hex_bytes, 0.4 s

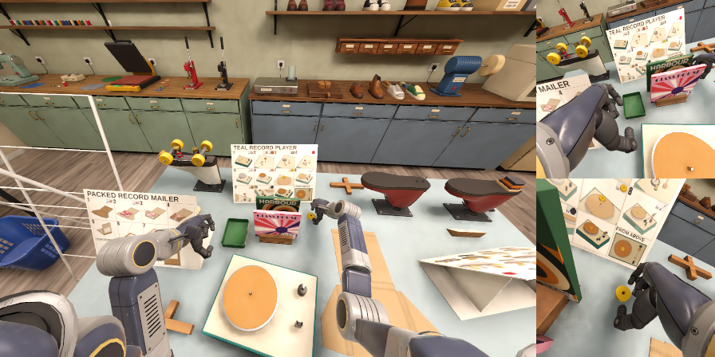R 207 703 491, -29 96 2, 8 0 100, 28, tips 16 17 107, 16 77 107, 6 43 74, -10 41 66, -21 39 59. L -163 500 263, 40 91 5, 12 0 -99, 29, tips 16 -16 107, 16 -77 107, 7 -44 74, -10 -41 66, -21 -39 60. Base. Camera 737, 0 69 73, 100 0 0

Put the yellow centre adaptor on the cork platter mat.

7D985E88C800800800B57800800800800800800800800800800800800800800800800800800800800800B14800800800800800800800800800800800800800800800800800800
